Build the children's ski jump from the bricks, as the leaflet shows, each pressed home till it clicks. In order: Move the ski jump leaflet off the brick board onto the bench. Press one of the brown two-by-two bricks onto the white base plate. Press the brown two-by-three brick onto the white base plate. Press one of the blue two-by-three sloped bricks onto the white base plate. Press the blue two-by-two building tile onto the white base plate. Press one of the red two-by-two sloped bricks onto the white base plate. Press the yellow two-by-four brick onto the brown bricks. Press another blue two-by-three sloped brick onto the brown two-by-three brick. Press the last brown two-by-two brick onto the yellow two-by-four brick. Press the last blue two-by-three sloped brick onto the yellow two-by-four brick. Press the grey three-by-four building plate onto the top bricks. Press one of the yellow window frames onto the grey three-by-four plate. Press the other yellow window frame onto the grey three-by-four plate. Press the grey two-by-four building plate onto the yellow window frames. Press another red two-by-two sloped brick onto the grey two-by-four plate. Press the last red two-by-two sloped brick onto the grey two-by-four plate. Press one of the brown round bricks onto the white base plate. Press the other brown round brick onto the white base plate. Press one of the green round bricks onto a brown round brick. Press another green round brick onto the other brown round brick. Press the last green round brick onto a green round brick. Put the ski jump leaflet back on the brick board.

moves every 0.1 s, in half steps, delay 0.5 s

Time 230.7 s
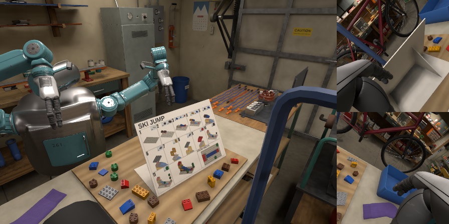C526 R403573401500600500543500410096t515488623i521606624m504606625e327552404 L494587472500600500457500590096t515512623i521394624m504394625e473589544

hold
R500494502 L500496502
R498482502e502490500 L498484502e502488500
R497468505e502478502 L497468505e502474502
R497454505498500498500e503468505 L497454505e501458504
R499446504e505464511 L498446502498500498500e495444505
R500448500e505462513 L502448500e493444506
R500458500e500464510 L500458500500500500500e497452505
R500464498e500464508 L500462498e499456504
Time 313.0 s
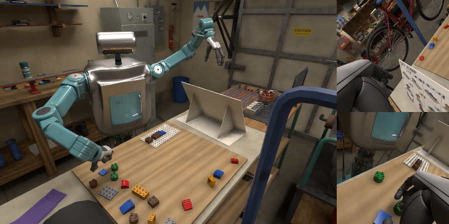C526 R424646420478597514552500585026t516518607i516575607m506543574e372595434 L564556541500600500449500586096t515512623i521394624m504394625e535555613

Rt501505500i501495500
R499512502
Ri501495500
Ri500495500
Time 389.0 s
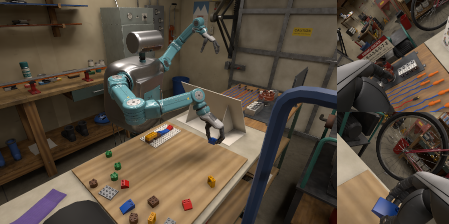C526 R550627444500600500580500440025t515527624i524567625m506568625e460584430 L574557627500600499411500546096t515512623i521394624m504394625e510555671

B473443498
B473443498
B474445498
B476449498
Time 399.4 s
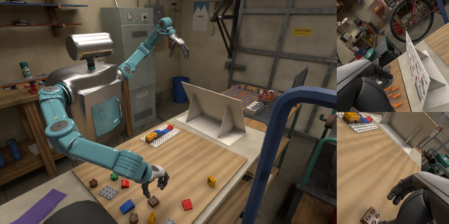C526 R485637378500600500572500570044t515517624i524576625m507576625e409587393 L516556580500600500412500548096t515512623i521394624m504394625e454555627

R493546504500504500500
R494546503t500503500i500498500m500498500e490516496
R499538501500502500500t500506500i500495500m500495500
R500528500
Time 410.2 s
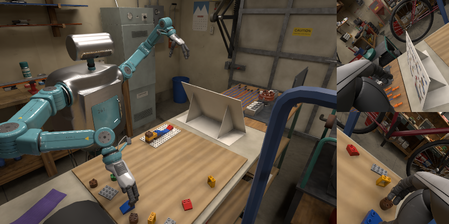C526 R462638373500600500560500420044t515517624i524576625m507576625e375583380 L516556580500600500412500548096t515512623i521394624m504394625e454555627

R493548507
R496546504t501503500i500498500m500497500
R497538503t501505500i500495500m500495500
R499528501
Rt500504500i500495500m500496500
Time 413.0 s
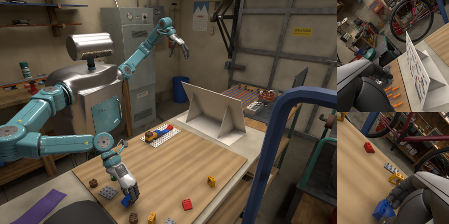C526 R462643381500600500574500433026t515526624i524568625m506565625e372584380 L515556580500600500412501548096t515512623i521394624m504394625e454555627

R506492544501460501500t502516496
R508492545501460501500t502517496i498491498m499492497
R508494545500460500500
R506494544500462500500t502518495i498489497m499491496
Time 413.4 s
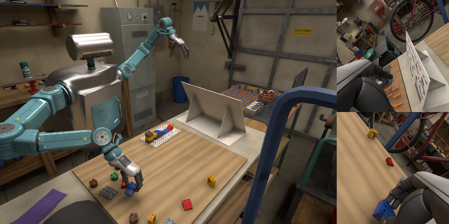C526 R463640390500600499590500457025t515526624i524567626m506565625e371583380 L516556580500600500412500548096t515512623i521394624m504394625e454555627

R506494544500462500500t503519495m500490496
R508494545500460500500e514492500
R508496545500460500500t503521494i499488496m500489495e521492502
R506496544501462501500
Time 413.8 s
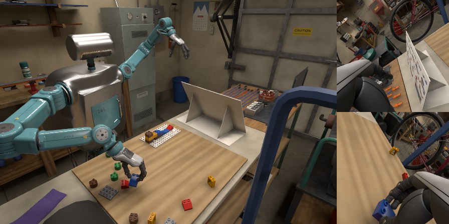C526 R465638400500600500599500485025t515526624i524567626m506565625e372582380 L516556580500600500412500548096t515512623i521394624m504394625e454555627

R506494544501462501500t502523493i499487496m499488495
R506494544501460499500t503524492i498487496
R508494545501460499500
R508494545500462500500t503526492i498486496m500487494
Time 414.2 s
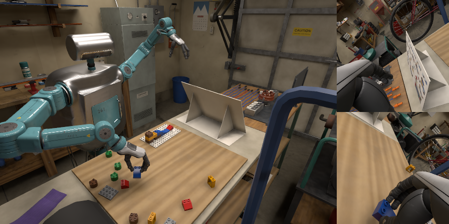C526 R466637409500600499599500514025t515526624i523567626m506565625e375581380 L516556580500600500412500548096t515512623i521394624m504394625e454555627

R508494545500460500500t503527491i498485495
R506496544500460500500m500486493
R506496544500462500500t504529490i498484495m499485493
R506494544500462500500
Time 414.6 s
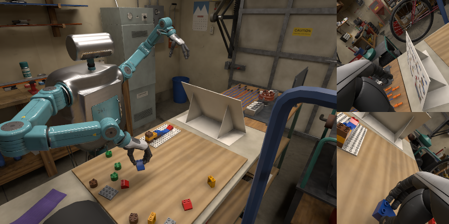C526 R468636419500600500591500542024t515526624i524567625m506565625e381582381 L516556580500600500412500548096t515512623i521394624m504394625e454555627

R506494544500460500500t504531489e539498512
R506494544500460500500t504531488i497483495m499484492
R508494545500462500500t505532487i497483494m499483491
R508496545501462501500
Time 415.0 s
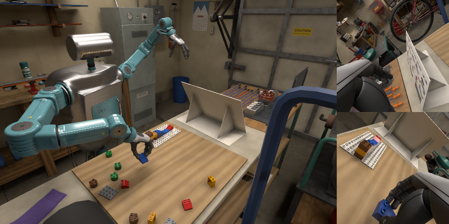C526 R469635428500600500575500566024t515526624i524566625m507565625e388583383 L516556580500600500412500548096t515512623i521394624m504394625e454555627

R508494545500460500500t502523490i499488496m500489496
R506494544500460500500t501514494m500496501
R506494544500462500500t497486507i501503503m501507507
R504496527500476500500t498489507i501501502m500505506
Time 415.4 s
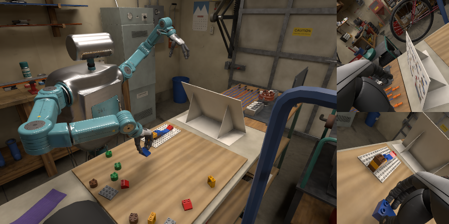C526 R471633438500600500553500585023t515527624i524565625m506565625e397583386 L516556580500600500412500548096t515512623i521394624m504394625e454555627

R501500510t498492505i500500501m500503504
Rt499500502i500496500m500498501
R500500500t500500501i500499500m500501500
R501484499500502500500t500491500i500507500m500509500
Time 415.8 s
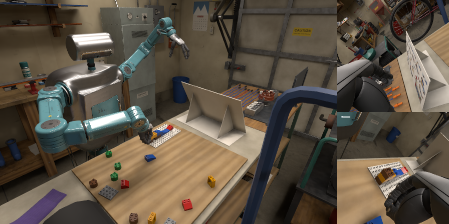C526 R472632447500600500527500596000t518549618i523556623m506550620e407585391 L516556580500600500412500548096t515512623i521394624m504394625e454555627

R500464497500506500500t500485500i500513500m500515500
R502464493500518500500t500481500i500517501m500518501
R503484489500528500500t500481500i500517501m500518501
R506502486500534500500i500512500m500512500
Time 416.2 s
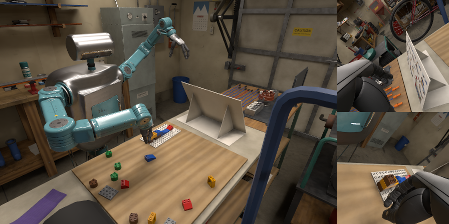C526 R472632450500600500520500598000t515540624i524556625m506553625e408585392 L515556580500600500412500548096t515512623i521394624m504394625e454555627

R506512486500536500500
R505518487500536500500
R505522487500536500500e479494490
R506524486500536500500e479492490
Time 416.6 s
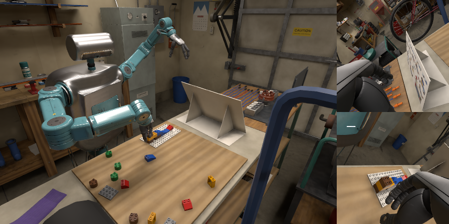C526 R473626449500600500528500596031t515524625i524570626m506570625e406582390 L516556580500600500412500548096t515512623i521394624m504394625e454555627

R507522487500536500500
R506522489500532500500
R504518490501528499500
R503514492500522500500
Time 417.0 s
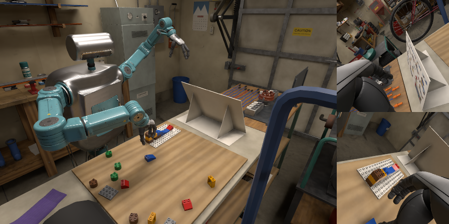C526 R474630446500600500555500583050t515514625i524579625m506579625e402581388 L516556580500600500412500548096t515512623i521394624m504394625e454555627

R502510496500514500500
R501506499500508500500
hold
hold
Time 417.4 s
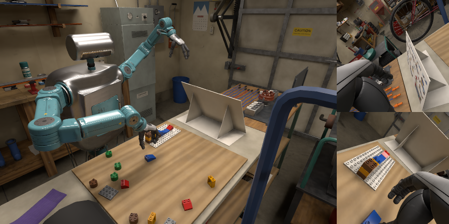C526 R475634443500600500572500570050t515514625i524579625m506579625e399581387 L516556580500600500412500548096t515512623i521394624m504394625e454555627

R500498500500490500500
R500498500500478500500
R500498500500470500500
R500496500500466500500
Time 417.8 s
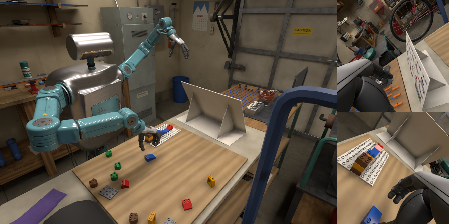C526 R475635442500600500578500562050t515514625i524579625m506579625e398581386 L516556580500600500412500548096t515512623i521394624m504394625e454555627

R500496500500462500500
R500496500500460500500
R500496500500460500500
R500496500500460500500e522502512
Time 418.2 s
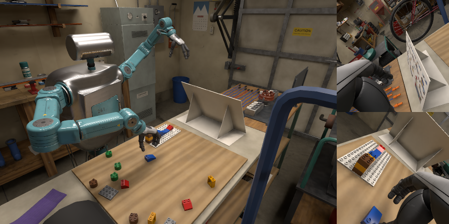C526 R475635442500600500569500572050t515514625i524579625m506579625e399582387 L516556580500600500412500548096t515512623i521394624m504394625e454555627

R500496500500460500500
R500496500499460499500
R500496500500460500500
R500496500500462500500
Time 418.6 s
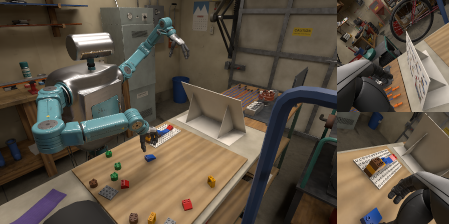C526 R475634442500600500549500587050t515514625i524579625m506579625e403585389 L516556580500600500412500548096t515512623i521394624m504394625e454555627

R500498500500462500500
R500500500499460501500
R499498501499460501500
R499498501500460500500e531492523
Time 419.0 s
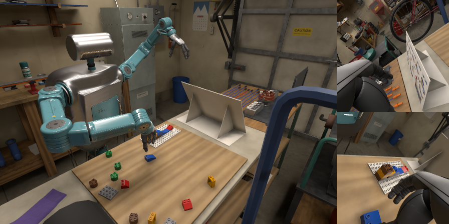C526 R475633442500600500522500598050t515514625i524579625m506579625e408586392 L516556580500600500412500548096t515512623i521394624m504394625e454555627

R500500500500462500500
R500502500499462499500
R500504500499462499500
R500504500500462500500
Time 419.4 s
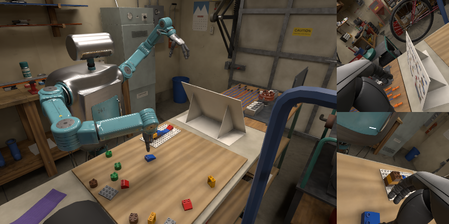C526 R475633442500600500489500599050t515514625i524579625m506579625e415586397 L516556580500600500412500548096t515512623i521394624m504394625e454555627

R500508500500466500500
R500512500499472501500t500503500i500497500m500497500
R500522500499482501500t500505500i500498500m500498500
R500526500500492500500t501515498i499494499m500494499
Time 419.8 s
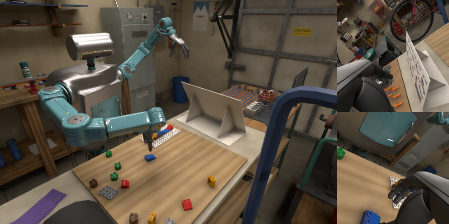C526 R475633442500600500465500594050t515514625i524579625m506579625e421586402 L516556580500600500412500548096t515512623i521394624m504394625e454555627

R500520500t500504500i500498500m500498500
Rt499498500i500500501m500500501
Ri500502501m500502501
Ri500501500
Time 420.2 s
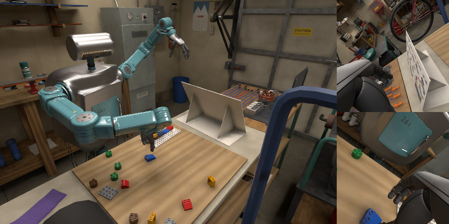C526 R475635442500600500444500583048t515515625i524578625m506578625e425587406 L516556580500600500412500548096t515512623i521394624m504394625e454555627

Rt500498500
R500510500
R500528500
R500542500e501516504
